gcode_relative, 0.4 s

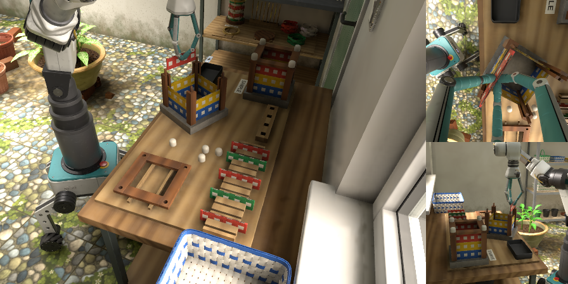R 441 -186 985, 0 3 -100, 51 -86 -2, 0, tips 0 -9 199, 5 3 199, -4 3 199. Base. Camera 330 -1150 1481, 17 73 -67, 98 -19 5

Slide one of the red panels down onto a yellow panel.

G91 G1 X0.8 Y-0.3 Z-9.1 A0.0 B0.0 C0.0 S6.6
